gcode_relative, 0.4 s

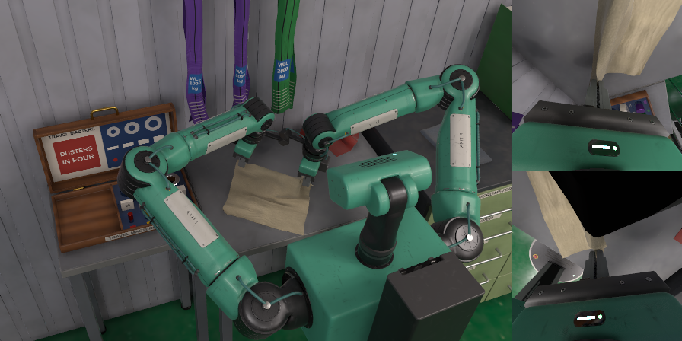R 460 -67 109, 13 0 -99, 72 -68 9, 3. L 598 71 109, 21 9 -97, -70 70 -8, 3. Base. Camera -528 554 1282, 65 -30 -70, -40 -92 3

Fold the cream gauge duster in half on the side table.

T1 G91 G1 X28.0 Y-28.1 Z-39.3 A-1.1 B-2.3 C0.0 S4.6
T2 G91 G1 X28.0 Y-28.1 Z-39.5 A-1.0 B-2.8 C0.5 S3.0
